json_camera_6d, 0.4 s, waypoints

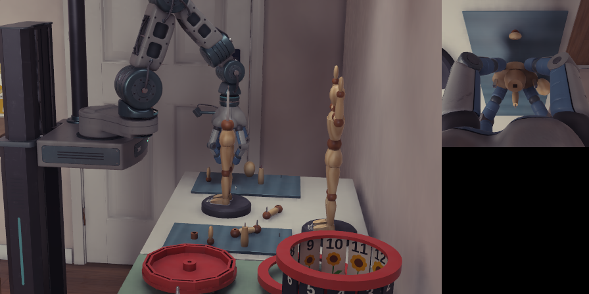R 23 29 2022, -2 97 25, 78 -15 61, 48, tips 0 -34 157, 33 0 157, 0 34 157, -34 0 157. Base. Camera 631, 1 -97 -25
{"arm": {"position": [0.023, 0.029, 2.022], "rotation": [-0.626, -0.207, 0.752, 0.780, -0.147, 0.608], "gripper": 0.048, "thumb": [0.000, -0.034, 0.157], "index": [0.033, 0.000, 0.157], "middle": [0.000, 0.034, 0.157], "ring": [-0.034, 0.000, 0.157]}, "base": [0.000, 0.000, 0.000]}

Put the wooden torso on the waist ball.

{"arm": {"position": [0.039, -0.087, 1.933], "rotation": [-0.602, -0.211, 0.770, 0.798, -0.136, 0.587], "gripper": 0.034, "thumb": [0.000, -0.027, 0.155], "index": [0.022, 0.000, 0.154], "middle": [0.000, 0.023, 0.153], "ring": [-0.023, 0.000, 0.153]}, "base": [0.000, 0.000, 0.000]}
